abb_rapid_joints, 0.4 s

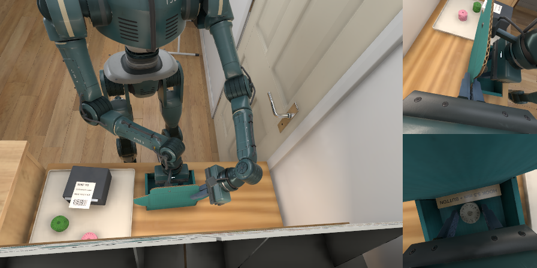R joints 28 -1 -41 77 3 -88 53, 502 -30 34, 30 -7 -95, -22 -98 0, 53. L joints 55 7 -41 46 75 -84 -83, 565 25 128, -14 -62 -77, -98 22 -1, 2. Torso joints 494. Base. Camera 763 -159 875, -46 32 -83, 36 92 16
T_ROB_R: MoveAbsJ [28.3,-1.4,-41.4,76.8,3.1,-88.5,52.8], vmax, fine, tool0;
T_ROB_R: g_MoveTo 53.3;
T_ROB_L: MoveAbsJ [54.6,7.4,-40.6,45.9,75.2,-84.3,-82.8], vmax, fine, tool0;
T_ROB_L: g_MoveTo 2.4;
Set_torso [493.5];
Set_base [0.0,0.0,0.0];

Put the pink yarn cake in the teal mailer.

T_ROB_R: MoveAbsJ [26.8,1.3,-41.1,89.3,2.4,-96.9,52.7], vmax, fine, tool0;
T_ROB_L: MoveAbsJ [54.7,7.3,-40.7,45.7,75.1,-84.3,-82.8], vmax, fine, tool0;
T_ROB_L: g_MoveTo 0.0;
Set_base [0.1,-0.1,0.0];
